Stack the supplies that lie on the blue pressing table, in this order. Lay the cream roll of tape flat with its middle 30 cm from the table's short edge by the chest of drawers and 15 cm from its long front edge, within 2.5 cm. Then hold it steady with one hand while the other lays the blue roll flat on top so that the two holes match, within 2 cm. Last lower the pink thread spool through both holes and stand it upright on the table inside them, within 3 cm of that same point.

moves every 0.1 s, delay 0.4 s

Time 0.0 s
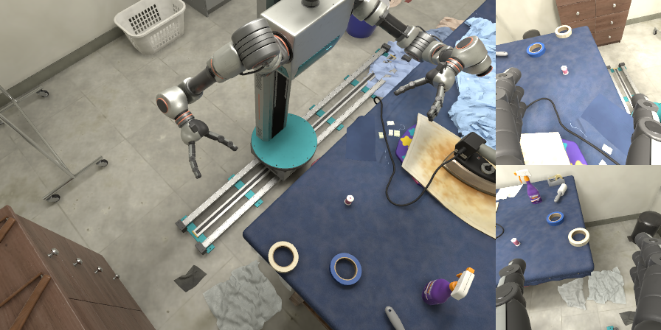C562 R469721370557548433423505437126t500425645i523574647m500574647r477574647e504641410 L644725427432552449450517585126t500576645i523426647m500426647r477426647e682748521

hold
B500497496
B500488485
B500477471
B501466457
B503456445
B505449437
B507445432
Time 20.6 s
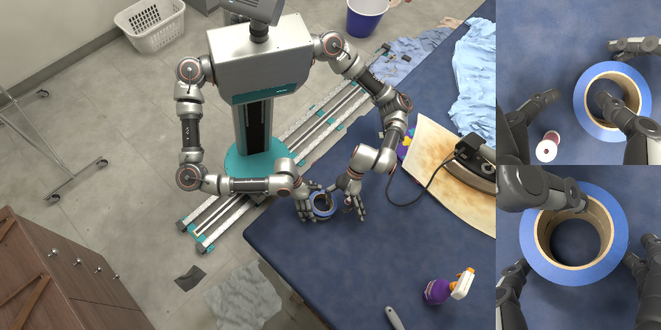C562 R557798364553582478469495405113t500432645i523580644m500563647r477580644e444755372 L579787355471584454413498550043t500531645i523399630m500471647r477397629e643757448

R465478511503506501500i500505496r500505496 L521504515513494488500
R473483508502505501500 L519504513512495489500
R482488506501503501500 L515504510510496492500
R492494503501501501500 L509503506506497495500
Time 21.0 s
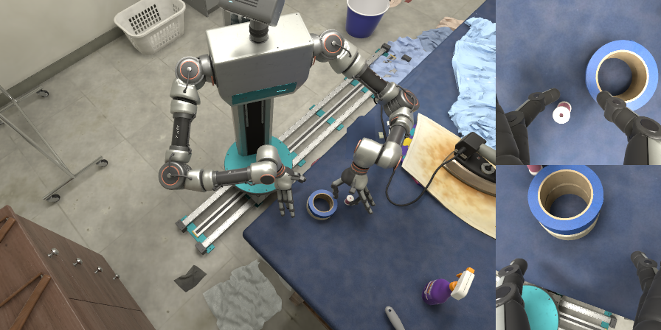C562 R540788369550583475459498409126t500427645i523598633m500572647r477598633e431752371 L587784361485593465411502545044t500532645i523399631m500470647r477397629e646751445

L503501502
hold
hold
Rt500499500 L500507498t500498500i500498498m500503500
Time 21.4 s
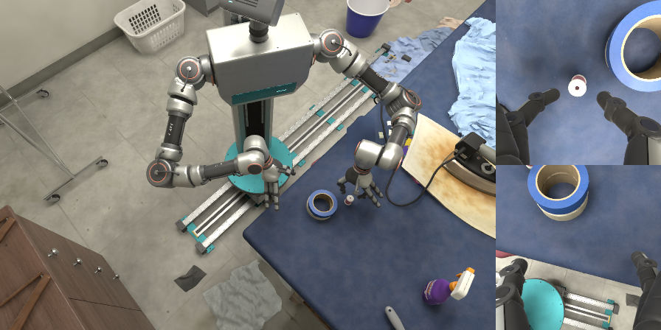C562 R529781372548583474453500412126t500427645i523603629m500572647r477603629e421748372 L595785367500598480408508539045t500532645i523399631m500470647r477397629e646747442

L501514497t500496499i500499499m500506498r500501501
L501516497t500498500i500498498m500503500r500500499
L500515498t500497499i500498498m500504499r500501500
L499512499t500494499i500500499m500508498r500502501
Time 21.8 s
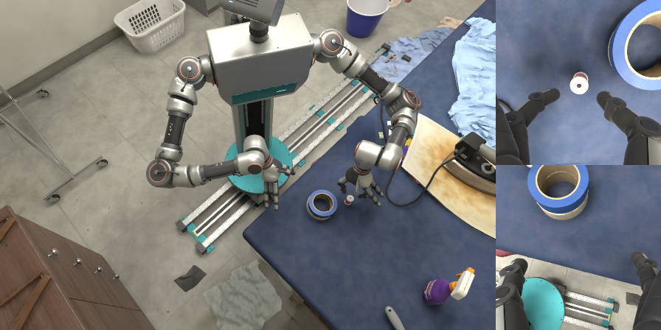C562 R529781372548584474453500412126t500427645i523603629m500572647r477603629e421748372 L595786367501598480408509539044t500532645i523399631m500470647r477397629e646747441

L500508499t500499500i500497497m500499500r500498498
L500504500i500497498r500498498
Lt500502501i500497498r500495495
L500500500i500497497
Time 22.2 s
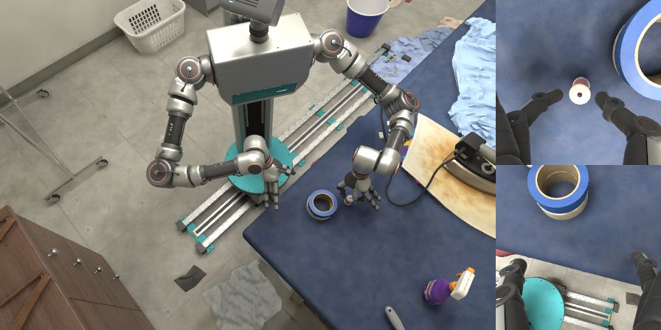C562 R529781372548584475453500412126t500426645i523603629m500572647r477603629e421748372 L596792366501598481408509539036t500529644i523400632m500475646r477401632e645749442

Lt500498500m500502500
Lt500492500m500508500
Lt500494500m500505500
Lt500496499i500498498m500505499r500496496
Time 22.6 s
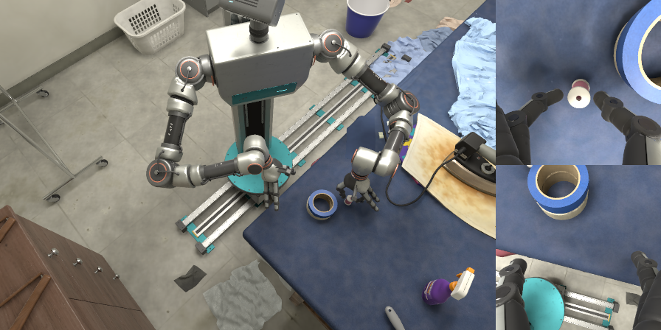C562 R529781372548584475453500412126t500426645i523603629m500572647r477603629e421748372 L596794366501598481408509539037t500528645i523399631m500474646r477403634e645750442

Lt500498500i500497497m500501500r500495495
Lt500500501m500499500
Lt500497499i500497497m500504499r500496496
Lt500495498i500500499m500507498r500499499
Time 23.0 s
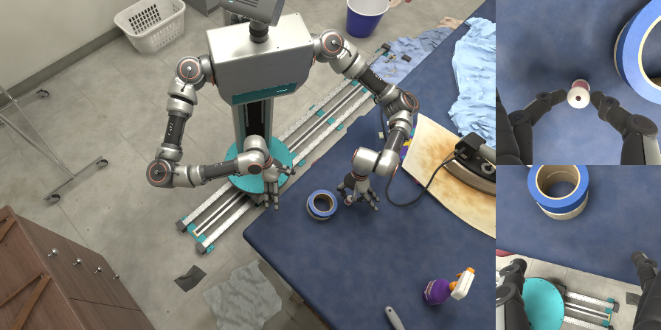C562 R529781372548584475453500412126t500426645i523603629m500572647r477603629e421748372 L596794366501598481408509539027t500523645i523401632m500479646r477402634e645750442

L500499500t500496499i500501501m500505499r500501501
L500491500500502500500i500501501m500505499r500501501
L498482499500504500500i500501500r500501500
L492471498500508500500i500501501m500506498r500501501e498493491
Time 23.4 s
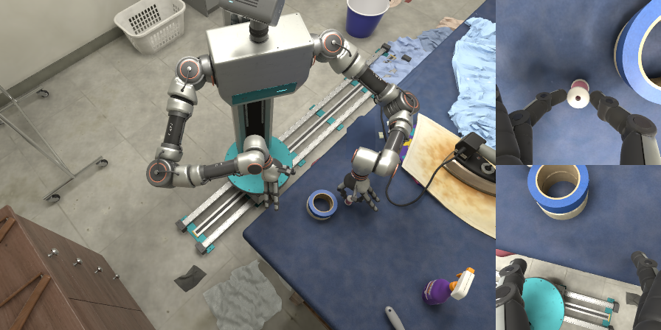C562 R529781372548584475453500412126t500426645i523603629m500572647r477603629e421748372 L596794366501598481408509539025t500522645i523402633m500479646r477402634e645750442

L484465497501513500500t500496499i500502501r500502501
R499500500 L471470494501516500500i500504503r500504503
L459480491500517500500t500495498i500503502m500507498r500502502
L455491490500517500500r500499499
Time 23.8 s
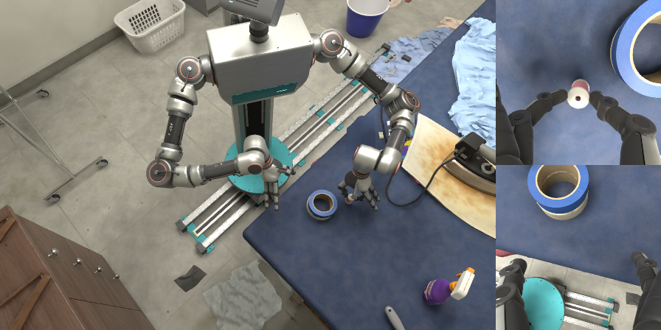C562 R529781372548584475453500412126t500426645i523603629m500572647r477603629e421748372 L595788365500598480410509543025t500522645i523405636m500480646r477405636e645748441

L456499491500516500500i500498498r500498499
L468505494500512500500t500495499i500498498m500508498r500501500
L481509496500508501500r500503502
L492507498500504501500i500497498m500509498r500504503
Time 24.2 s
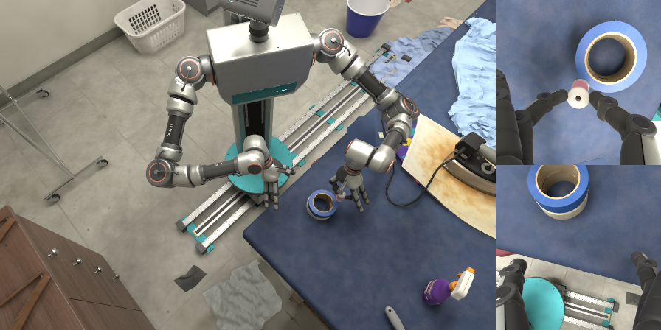C562 R529781372548584475453500412126t500426645i523603629m500572647r477603629e421748372 L580777362496598481423509563024t500521645i523411640m500480646r477409639e640745432

Lt500494498i500497498m500509497r500506504
Lt500493498m500510497r500503502
Li500498499r500500499
L500501500r500500499
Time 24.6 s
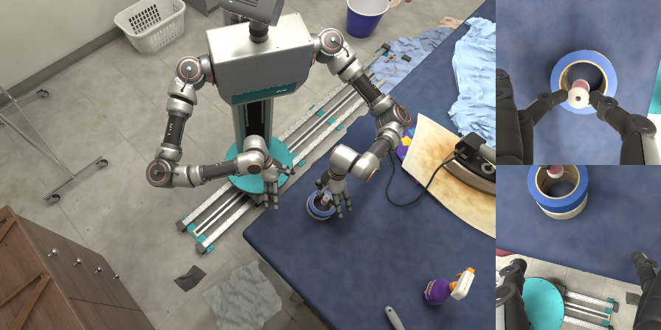C562 R529781372548584475453500412126t500426645i523603629m500572647r477603629e421748372 L568779360493598483435508575024t500521645i523413641m500480646r477410639e632746423

L500508500m500511497r500502501
L500516501t500493498r500506503
L500521501r500506503
L500522500m500511496
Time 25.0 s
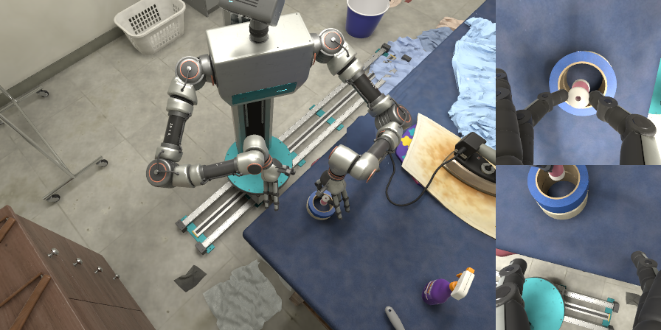C562 R529781372548584475453500412126t500426645i523603629m500572647r477603629e421748372 L568779360492598482435508575023t500521645i523412641m500480646r477414641e632746423

L500520500t500492498m500512496r500504502e498512506
L500516500
L499512501
L500508500
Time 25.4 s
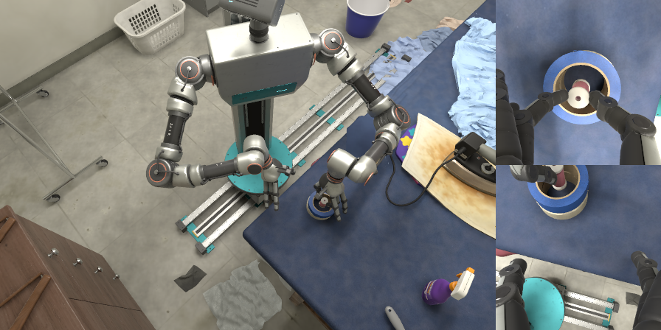C562 R529781372548584475453500412126t500426645i523603629m500572647r477603629e421748372 L568787360492598483435508575023t500521645i523411640m500481646r477419644e632749425

L500504500t500492497m500513495
hold
hold
hold
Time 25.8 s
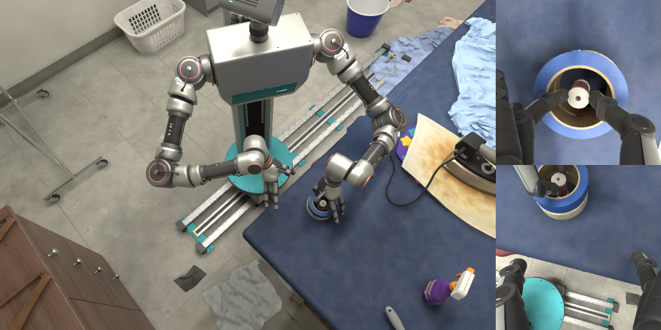C562 R529781372548584475453500412126t500426645i523603629m500572647r477603629e421748372 L568793360492598483435508575023t500521645i523411640m500481646r477422645e631753427

Lt500496499m500506498
Lt500499500m500500501
Lt500501500m500499500
Lt500502500m500499500
Lt500502500m500499500
Lt500502500
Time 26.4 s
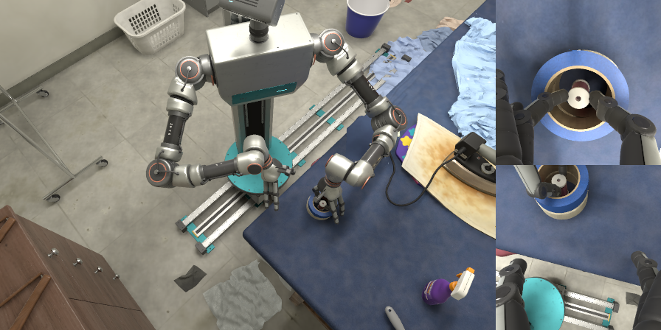C562 R529781372548584475453500412126t500426645i523603629m500572647r477603629e421748372 L568794360492598482435508575024t500521645i523411640m500480646r477422645e631753427

Lt500502500m500498500
Lt500502500
L500500500t500504500m500496500
L500499500
L500492500t500504500m500495500
L500482500t500504500
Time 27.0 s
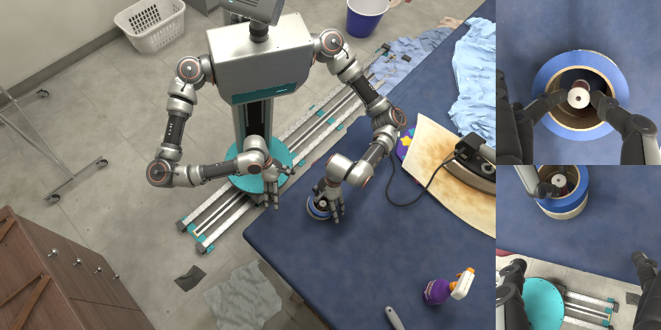C562 R529781372548584475453500412126t500426645i523603629m500572647r477603629e421748372 L568794360492598482435508575026t500523645i523411640m500480646r477422645e631753427

L501474501498496502500t500505500i500496497m500494500r500492496
L503469504495490505500i500493495m500496500r500486492
L507467508493487507500t500505500i500490492m500495500r500483489
L511468512493486507500r500487491
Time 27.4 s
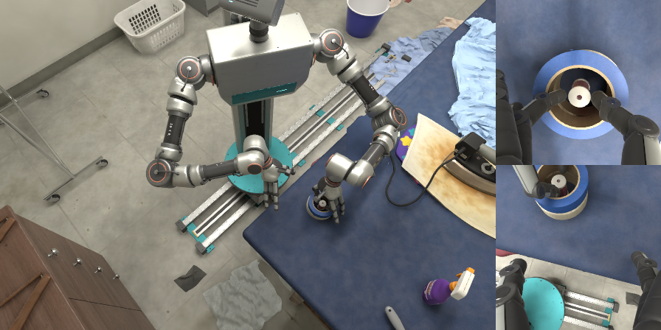C562 R529781372548584475453500412126t500426645i523603629m500572647r477603629e421748372 L568792360492598483435508575031t500525645i523411640m500477646r477422645e631752427

L514471516494485507500t500505500m500495500r500489492
L517475519494485508500i500496497
L519478521493486508500t500505500m500495500r500495496e521499531
L520479523493486507500t500505500m500496500
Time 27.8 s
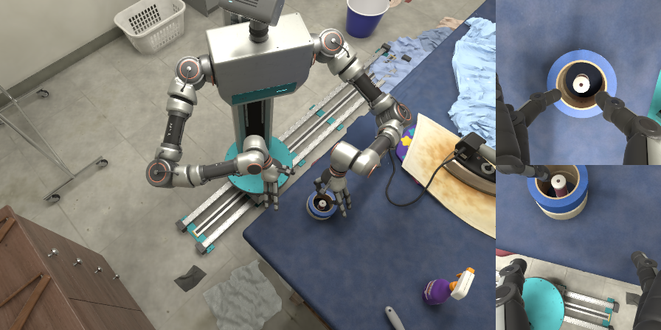C562 R529781372548584475453500412126t500426645i523603629m500572647r477603629e421748372 L569779362489596475425509566041t500530645i523404635m500471646r477410639e635749429

L518482521495487507500t500505500i500496496m500495500
L514486516496490505500t500505500i500496496m500495500r500499499
L508491510497493503500
L503496504
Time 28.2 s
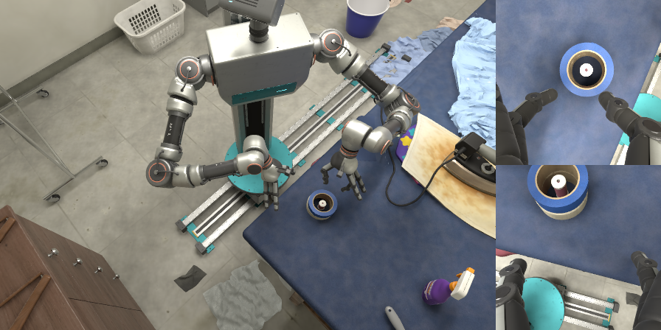C562 R529781372548584475453500412126t500426645i523603629m500572647r477603629e421748372 L576767370485591462411505546051t500535645i523402634m500467646r477399631e645747440

L501499500
hold
hold
hold
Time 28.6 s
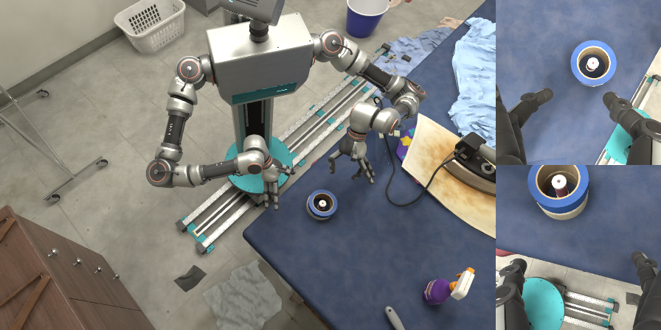C562 R529781372548584475453500412126t500426645i523603629m500572647r477603629e421748372 L583761377485587453405500531061t500540645i523402633m500461646r477398629e651745451

hold
hold
hold
hold
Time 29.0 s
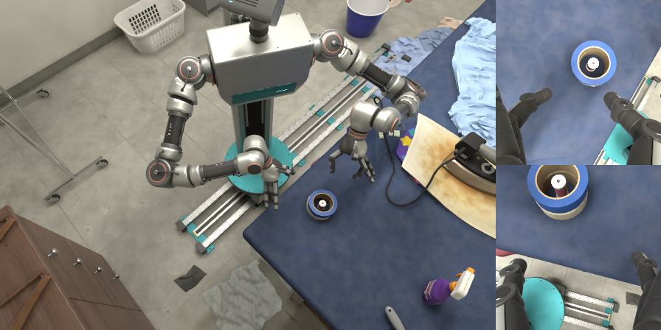C562 R529781372548584475453500412126t500426645i523603629m500572647r477603629e421748372 L583760377485587453405500531063t500541645i523402633m500461646r477398629e651744451

hold
hold
hold
hold
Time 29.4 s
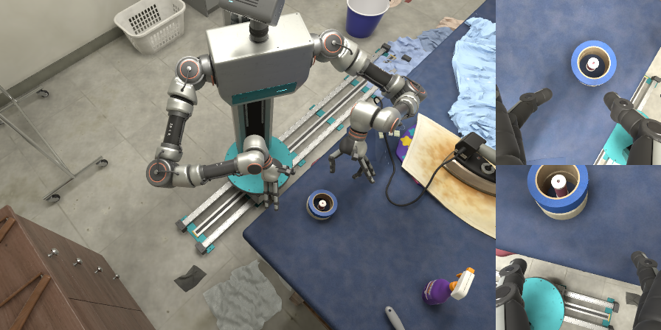C562 R529781372548584475453500412126t500426645i523603629m500572647r477603629e421748372 L583760377485587453405500531063t500541645i523402633m500461646r477398629e651744451

hold
hold
hold
hold
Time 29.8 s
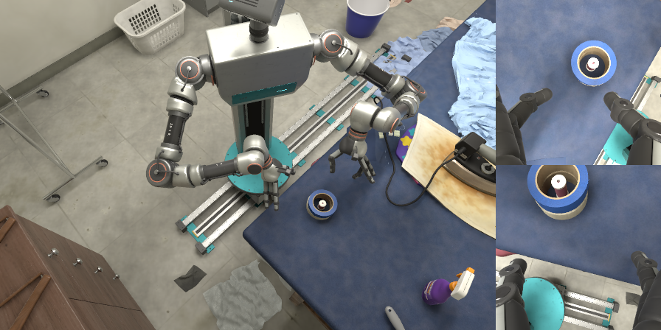C562 R529781372548584475453500412126t500426645i523603629m500572647r477603629e421748372 L583760377485587453405500531063t500541645i523402633m500461646r477398629e651744451

done
